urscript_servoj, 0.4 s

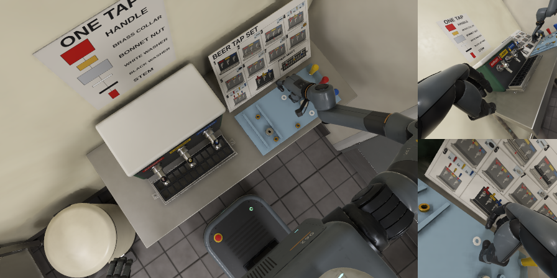R joints -3 71 -48 86 0 -12 81, 445 -471 848, 0 0 -100, 100 -8 0, 13, tips 17 26 108, 26 67 109, 6 44 75, -13 40 66. L joints -40 41 9 92 -49 58 69, 330 371 976, 37 -39 -84, -61 59 -54, 22, tips 17 -27 123, 25 -66 124, 6 -66 125, -14 -66 121. Torso joints 843. Base. Camera 316 44 2107, 15 -13 -98, -65 -76 0
servoj([-0.0582, 1.2414, -0.8315, 1.4943, -0.0062, -0.2092, 1.4125]) # right
rq_move(221) # right
set_thumb([0.017, 0.026, 0.108]) # right
set_index([0.026, 0.067, 0.109]) # right
set_middle([0.006, 0.044, 0.075]) # right
set_ring([-0.013, 0.040, 0.066]) # right
servoj([-0.6931, 0.7147, 0.1572, 1.6139, -0.8472, 1.0137, 1.1957]) # left
rq_move(197) # left
set_thumb([0.017, -0.027, 0.123]) # left
set_index([0.025, -0.066, 0.124]) # left
set_middle([0.006, -0.066, 0.125]) # left
set_ring([-0.014, -0.066, 0.121]) # left
set_torso([0.843])
set_base([0.000, 0.000, 0.0000])

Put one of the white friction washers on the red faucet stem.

servoj([-0.0548, 1.1547, -0.8199, 1.4031, -0.0362, -0.1853, 1.3831]) # right
rq_move(220) # right
rq_move(196) # left
set_base([0.000, 0.000, -0.0003])
